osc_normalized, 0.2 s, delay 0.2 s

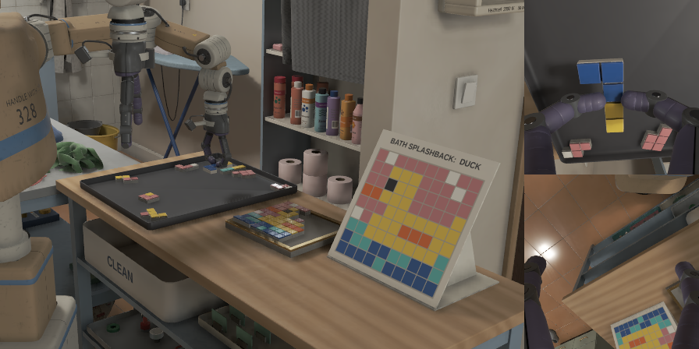R 335 -268 358, 0 0 -100, 0 100 0, 126, tips 0 -74 146, 0 74 147. L 457 388 78, 0 0 -100, -54 84 0, 13, tips 0 17 130, 0 -13 130. Base. Camera 514 -1507 688, 3 95 -32, 100 -3 1

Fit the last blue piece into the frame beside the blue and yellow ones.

[0.006, -0.014, -0.006, 0.000, 0.000, 0.000, -1.00, 0.000, 0.000, 0.000, 0.000, 0.000, 0.000, 0.004, -0.011, 0.003, 0.003, 0.001, 0.000, 1.00, 0.000, 0.000, 0.000, 0.000, 0.000, 0.000, 0.085, -0.175, 0.040]
